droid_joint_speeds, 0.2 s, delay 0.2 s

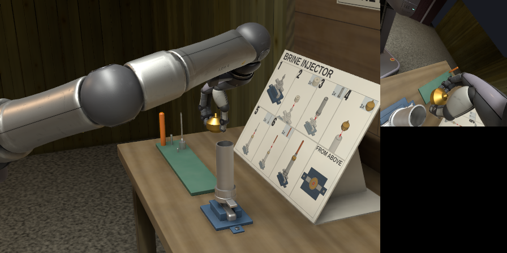R joints 134 60 50 76 -34 -86 -77, 481 -274 194, 0 1 -100, 7 100 1, 33, tips 12 15 105, 20 60 105, 5 61 105, -8 36 47. Torso joints 687. Base. Camera -136 -1048 541, 55 77 -34, 80 -59 -4

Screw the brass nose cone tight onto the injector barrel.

[-0.19, -0.15, 0.01, -0.28, 0.00, -0.34, -0.57, 0.78, 0.000, 0.000, 0.000, 0.000, 0.000, 0.000, 0.000, 0.000, 0.000, 0.000, 0.000, 0.000, 0.000, 0.000, 0.000, 0.00]
